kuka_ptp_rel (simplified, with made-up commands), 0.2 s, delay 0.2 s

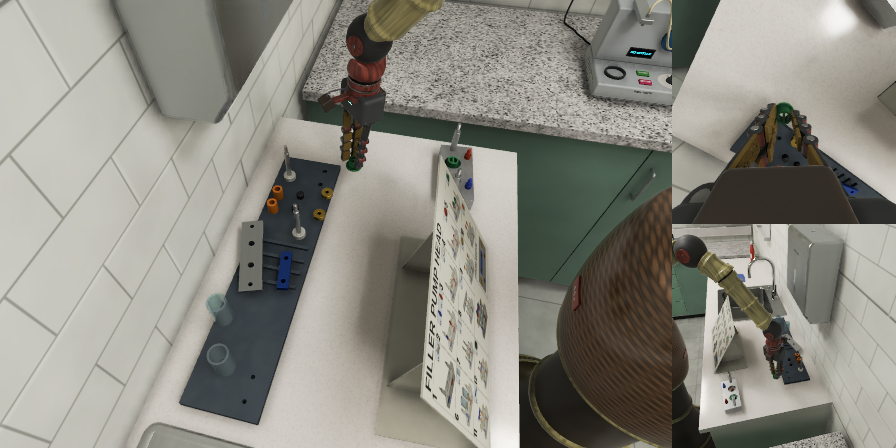R joints 19 43 26 73 7 36 107, 682 -197 79, 6 5 -100, -75 66 -1, 23. Torso joints 431. Base. Camera 480 479 779, 21 -56 -81, -94 -33 -1

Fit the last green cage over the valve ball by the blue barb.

PTP_REL {A1 1.33, A2 -2.86, A3 1.61, A4 3.20, A5 0.08, A6 -1.41, A7 -9.14}
GRIP(17.1)
